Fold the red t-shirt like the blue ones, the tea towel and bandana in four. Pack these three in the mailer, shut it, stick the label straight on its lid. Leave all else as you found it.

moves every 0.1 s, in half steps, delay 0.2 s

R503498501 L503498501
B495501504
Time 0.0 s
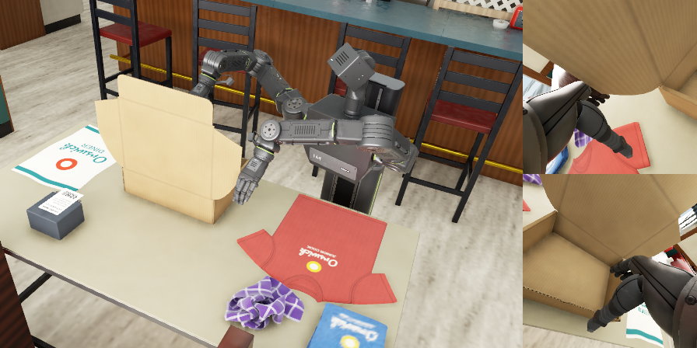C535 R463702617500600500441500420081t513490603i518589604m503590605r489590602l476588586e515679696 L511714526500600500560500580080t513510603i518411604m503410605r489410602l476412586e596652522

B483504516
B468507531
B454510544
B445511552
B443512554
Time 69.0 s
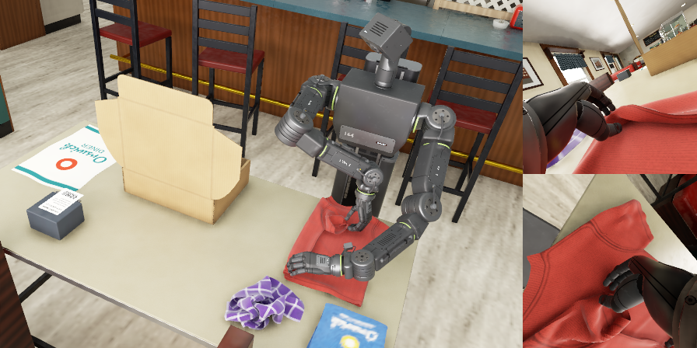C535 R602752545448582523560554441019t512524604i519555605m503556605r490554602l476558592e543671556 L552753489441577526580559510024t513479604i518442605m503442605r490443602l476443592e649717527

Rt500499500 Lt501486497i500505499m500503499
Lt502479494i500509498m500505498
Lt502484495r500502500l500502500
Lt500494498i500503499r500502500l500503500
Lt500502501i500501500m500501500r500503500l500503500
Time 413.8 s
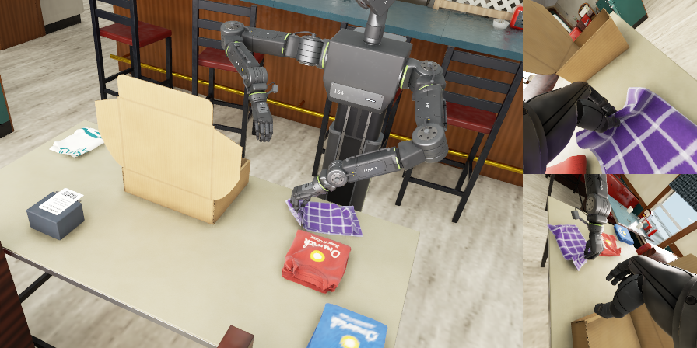C535 R523703595500600500537500407044t513511604i518568606m503568605r489568602l477570592e488649685 L559747556495600500599505486000t513469605i518458606m507457606r489461603l477460592e648668545

L531462500501498511500
L536462500501496511500
L538464499501496511500
L539466498503496510500
L538472499502498508500
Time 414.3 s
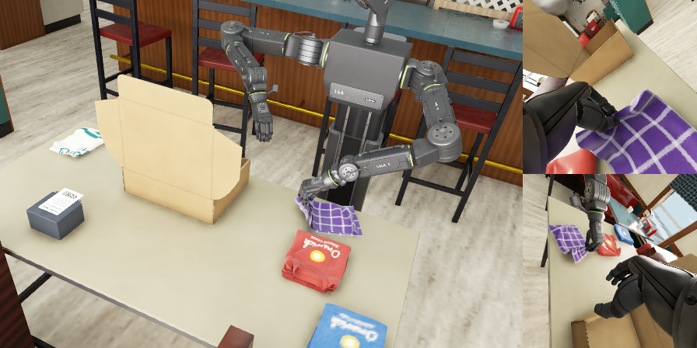C535 R523703595500600500537500407044t513511604i518568606m503568605r489568602l477570592e488649685 L564739555488599501598512488000t513469605i518458606m507457606r489461603l477460592e659666544

L533476499501498506500
L527482500500500504500
L520488499502500504500
hold
hold
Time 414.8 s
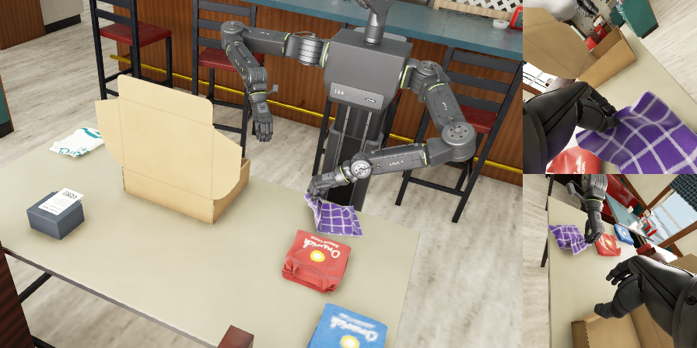C535 R523703595500600500537500407044t513511604i518568606m503568605r489568602l477570592e488649685 L570735555484599501598517489000t513469605i518458606m507457606r489461603l477460592e667665544

hold
hold
L505500502499500503500
L510502502500500504500
L517506503501498511500
L523510502501498515500
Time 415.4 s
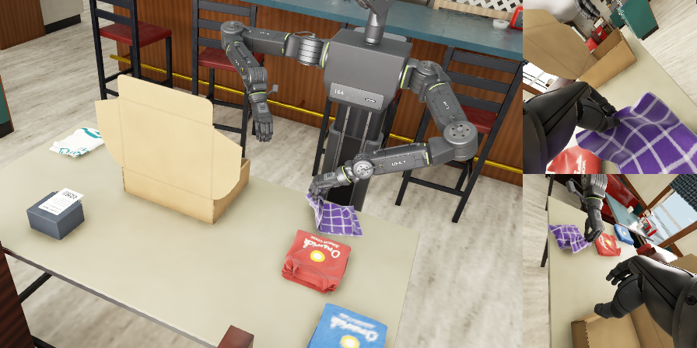C535 R523703595500600500537500407044t513511604i518568606m503568605r489568602l477570592e488649685 L571735554483598502598517489000t513469605i518458606m507457606r489461603l477460592e668664544

L530516502501496520500
L535520502501496524500
L538522501502496526500
L538520501502498526500
L538522501502498526500
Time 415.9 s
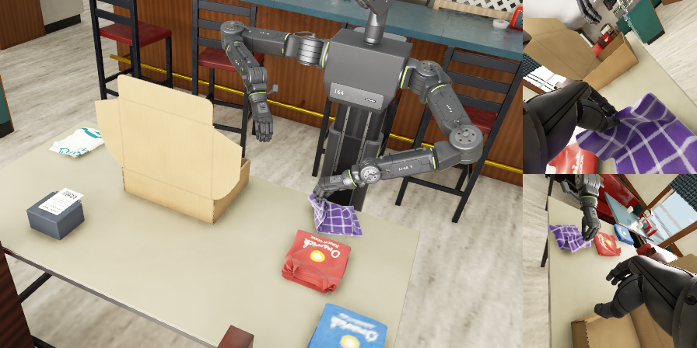C535 R523703595500600500537500407044t513511604i518568606m503568605r489568602l477570592e488649685 L574737555473596502596527491000t513469605i518458606m507457606r489461603l477460592e675669547

L537522502504498525500
L538522501503496523500
L538520501502496521500
L538520499501496520500
L536520500500498518500
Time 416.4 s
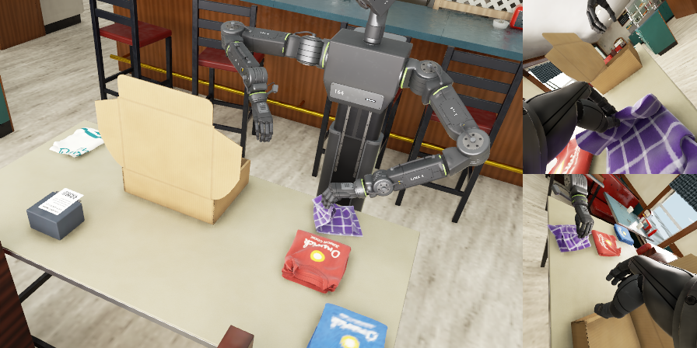C535 R523703595500600500537500407044t513511604i518568606m503568605r489568602l477570592e488649685 L581741554456590504590544493000t513469605i518458606m507457606r489461603l477460592e684672550

L536520500500498518500
L536520500500498518500
L536520500502496517500
L531518500501496515500
L525512501501498511500
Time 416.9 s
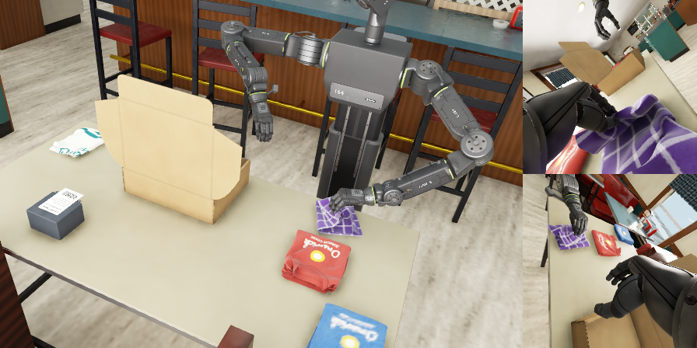C535 R523703595500600500537500407044t513511604i518568606m503568605r489568602l477570592e488649685 L588745554445583503583555495000t513469605i518458606m507457606r489461603l477460592e688675553

L516508501500498509500
L510504502500500504500
L505502502
hold
hold
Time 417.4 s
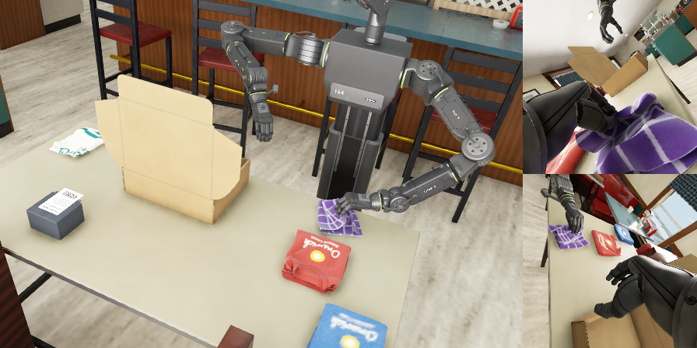C535 R523703595500600500537500407044t513511604i518568606m503568605r489568602l477570592e488649685 L592747554439579502579562497000t513469605i518458606m507457606r489461603l477460592e691677555

L498498501
L494498501
L489496501
L486496503
L483494502
L484494504
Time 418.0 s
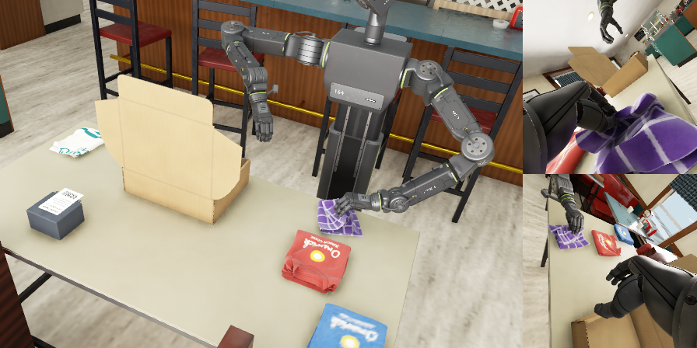C535 R523703595500600500537500407044t513511604i518568606m503568605r489568602l477570592e488649685 L591747554438579503579562497000t513469605i518458606m507457606r489461603l477460592e690677555

L487494502
L490496503
hold
hold
hold
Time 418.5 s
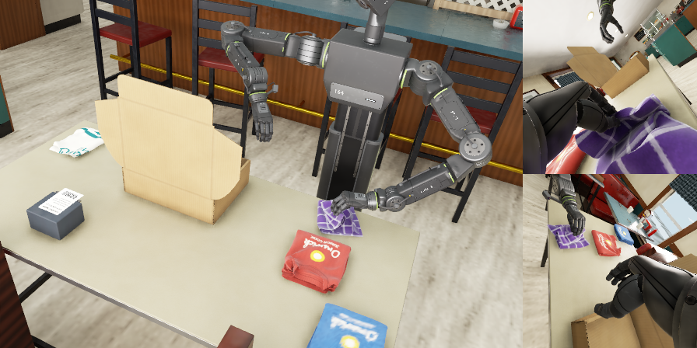C535 R523703595500600500537500407044t513511604i518568606m503568605r489568602l477570592e488649685 L588747554439579503579562497000t513469605i518458606m507457606r489461603l477460592e689678555

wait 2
L498496501r500500499
L494494501t502480491i499506497m497501498r499492501l497493502
L491492500t500505499i500485501m497485500r498477502l497478503
L489490501t500524500i500474501m499473501r500471500l499470501
L490490503t500529500i499474500m498472499r500474499l503473498
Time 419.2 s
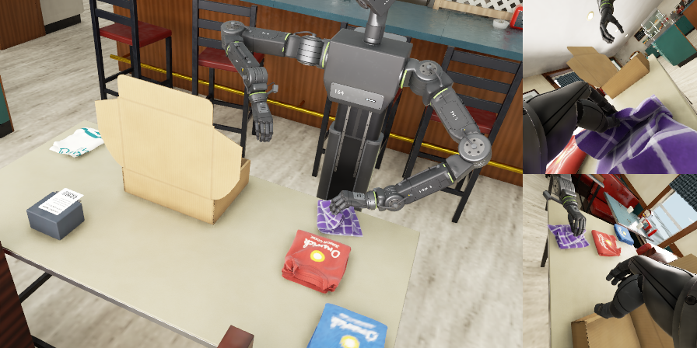C535 R523703595500600500537500407044t513511604i518568606m503568605r489568602l477570592e488649685 L587746554439579503579562497001t513468604i518455606m505454606r488453604l474453594e688678555

L490490503i499478498m499482499r502487498l503483497
L492492502t500510499i499490498m499492498r502492499l502492498
L492490502
L492490502i500499500m500499500
L490490503
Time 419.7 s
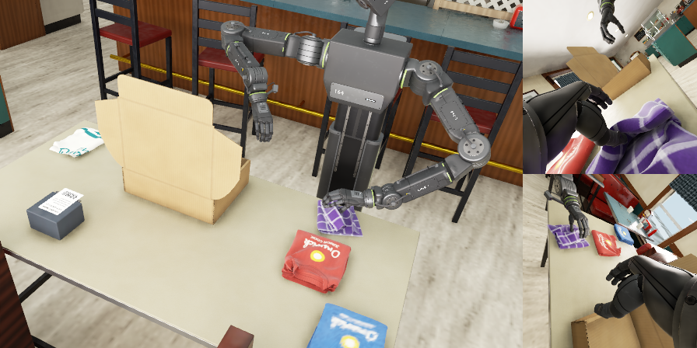C535 R523703595500600500537500407044t513511604i518568606m503568605r489568602l477570592e488649685 L585745554439579503579562497056t513495605i517427605m503427605r489428603l476426592e688678555

L490490503
L492492502
L494494501
L498496501
hold
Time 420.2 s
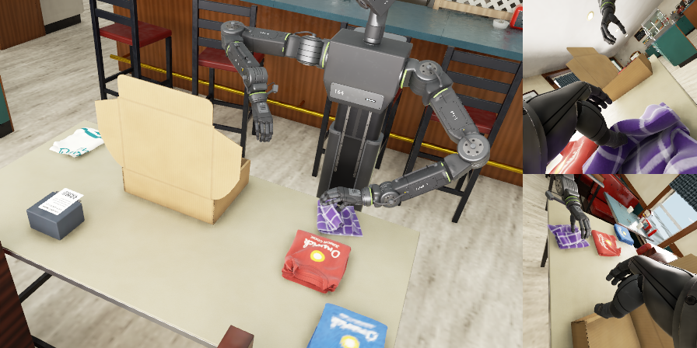C535 R523703595500600500537500407044t513511604i518568606m503568605r489568602l477570592e488649685 L583743554439579503579561497057t513495604i517426605m503426605r490426603l476425592e687678554

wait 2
L505498502
L512496501
L522494500499500498500
L531490500500500496500
L538484501501500493500
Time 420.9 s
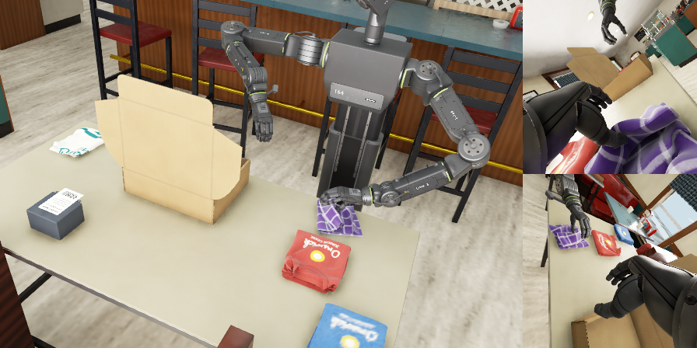C535 R523703595500600500537500407044t513511604i518568606m503568605r489568602l477570592e488649685 L584742554439579503579562497057t513495604i517426605m503426605r490426603l476425592e687678554

L538476501501500488500
L531468500498500479500
L521462501498500470500
L514456502499500462500
L508450503500500460500
